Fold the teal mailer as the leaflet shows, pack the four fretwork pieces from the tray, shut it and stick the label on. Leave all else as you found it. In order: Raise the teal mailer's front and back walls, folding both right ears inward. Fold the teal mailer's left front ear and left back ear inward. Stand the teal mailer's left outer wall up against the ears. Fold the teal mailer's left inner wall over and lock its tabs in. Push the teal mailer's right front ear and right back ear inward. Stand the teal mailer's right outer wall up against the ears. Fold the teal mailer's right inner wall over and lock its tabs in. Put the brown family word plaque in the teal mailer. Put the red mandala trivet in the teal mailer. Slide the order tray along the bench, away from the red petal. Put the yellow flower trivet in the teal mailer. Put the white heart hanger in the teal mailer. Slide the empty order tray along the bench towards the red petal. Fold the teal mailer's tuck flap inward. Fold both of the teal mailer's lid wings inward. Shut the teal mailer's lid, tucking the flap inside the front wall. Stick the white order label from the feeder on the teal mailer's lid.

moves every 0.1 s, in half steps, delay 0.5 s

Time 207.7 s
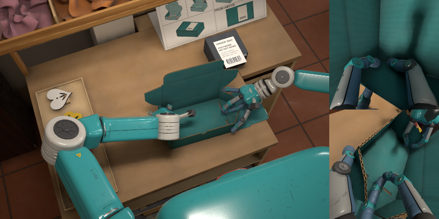C563 R540782394419552473469500595126t500427623i505500624m500575622r496500623e646734378 L489784387491585551588531464018t500518624i518500621m500486619r485500620e433706336

hold
Lt500503499i502500499
Lt500503499
hold
hold
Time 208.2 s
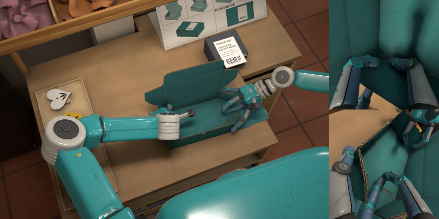C563 R540782394419552473469500595126t500427623i505500624m500575622r496500623e646734378 L489784387491585551588531464022t500522624i521500621m500486619r485500620e433706336

hold
L501498498499500497500t500495500i506500503m500493504r494500503
L501498498499500496500
L501498498499500496500t500496499i499500501m500500501r502500500
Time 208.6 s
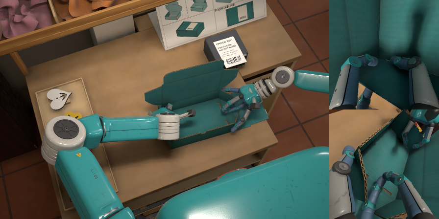C563 R540782394419552473469500595126t500427623i505500624m500575622r496500623e646734378 L489784387491585551588531464026t500525623i524500620m500486619r485500620e433706336

L501498498497500497500t500490495i485500495m500514494r514500493
L501498498497500497500t500490495i484500494m500515493r515500493
L501498498499500496500m500510494
L503500497499500496500t500493497i489500495m500510494r514500493
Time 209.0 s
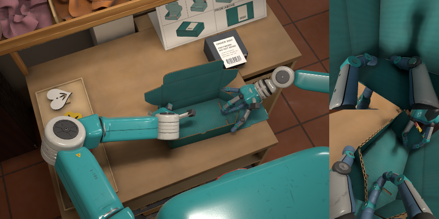C563 R539782394419552474469500595126t500428623i505500624m500575622r496500623e646734378 L489784387493586551589529464028t500524624i528500623m500482622r482500622e432706336

L503502497498502495500t500492496i486500494m500513493r516500491
L503502499t500490495i483500492m500516491r519500489
L503502499499500496500t500488493i480500489m500519488r522500485
L503502497498500495500t500486492i478500486m500521485r524500483
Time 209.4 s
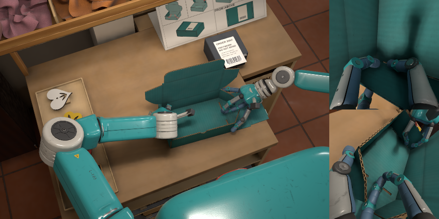C563 R540782394419552474469500595126t500427623i505500624m500575622r496500623e646734378 L489785386495587550589526463012t500516620i518500620m500490619r488500620e431706335

L503502497t500485491i477500485m500522483r525500481
hold
hold
L503502499
